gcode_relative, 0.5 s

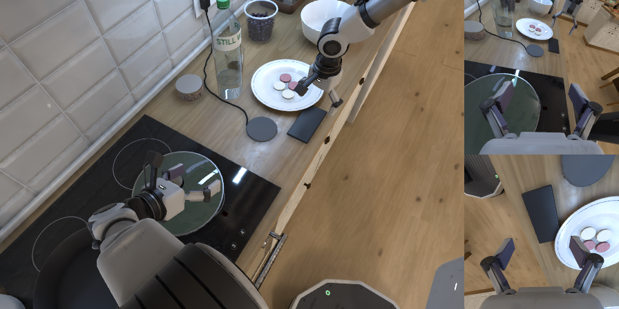R 510 -438 92, -1 0 -100, 97 -25 -1, 96. L 625 -39 166, -9 -88 -47, -98 -2 22, 96. Camera 373 155 729, 33 -42 -85, -83 -55 -5

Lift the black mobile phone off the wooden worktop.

T1 G91 G1 X6.9 Y3.1 Z-28.3 A-0.2 B0.0 C11.4 S96.0
T2 G91 G1 X-13.0 Y-54.6 Z4.9 A-9.9 B-9.3 C-13.8 S96.0
